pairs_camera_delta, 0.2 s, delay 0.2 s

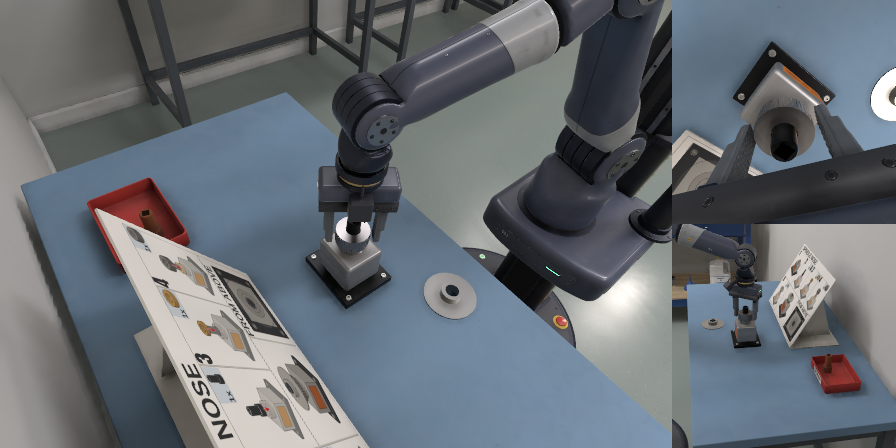R 26 14 652, -5 64 76, 100 0 7, 63. Camera 612, 6 -64 -76

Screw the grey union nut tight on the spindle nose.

position x=+0 y=+0 z=+0 rotation rx=+2.8 ry=-32.7 rz=-38.7
